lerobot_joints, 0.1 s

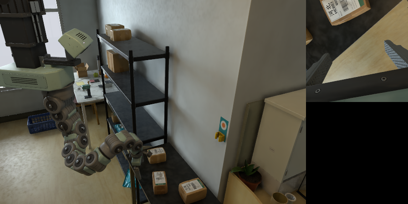R joints -2 7 31 32 92 -38 41, 511 77 195, 3 26 -97, 13 -96 -25, 110. Torso joints 381. Base. Camera 830 -898 1145, -21 87 -44, 97 23 -1
{"j1.pos": -2.3, "j2.pos": 7.3, "j3.pos": 30.8, "j4.pos": 31.9, "j5.pos": 92.2, "j6.pos": -37.5, "j7.pos": 40.6, "grip.pos": 100, "t1.pos": 380.9, "forward.pos": 0.0, "left.pos": 0.0, "turn_left.pos": 0.0}

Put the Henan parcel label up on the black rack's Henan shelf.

{"j1.pos": -6.5, "j2.pos": 7.1, "j3.pos": 29.7, "j4.pos": 28.6, "j5.pos": 87.1, "j6.pos": -35.1, "j7.pos": 25.0, "grip.pos": 100, "t1.pos": 381.4, "forward.pos": -0.1, "left.pos": 0.1, "turn_left.pos": 0.0}
